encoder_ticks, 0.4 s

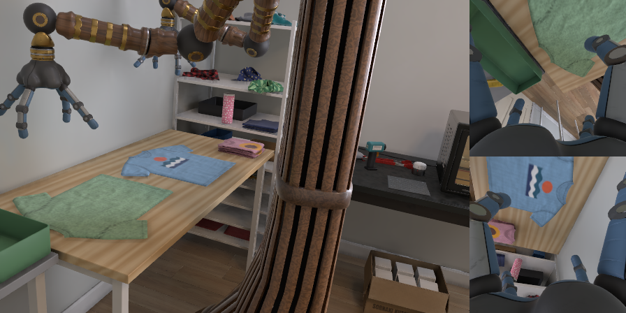R joints 91 44 -73 107 46 -114 45, 506 -603 1196, 0 0 -100, 70 -72 0, 171, tips 0 -95 179, 143 0 160, 0 95 179, -145 0 159. L joints -61 47 83 95 -47 -98 56, 659 133 1099, 0 0 -100, -11 -99 0, 170, tips 0 95 179, 146 0 158, 0 -94 179, -146 0 158. Torso joints 677. Base. Camera 54 1207 1427, 6 -95 -32, -99 -9 9
3085,2548,1217,3265,2574,754,2555,171,0,-95,179,143,0,160,0,95,179,-145,0,159,1353,2581,2993,3125,1513,931,2689,170,0,95,179,146,0,158,0,-94,179,-146,0,158,677,0,0,2048

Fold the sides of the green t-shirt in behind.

3084,2581,1159,3277,2610,788,2629,144,0,-85,179,146,0,158,0,77,179,-146,0,158,1356,2569,2968,3113,1528,925,2609,144,0,85,179,145,0,158,0,-76,179,-145,0,158,677,0,0,2048
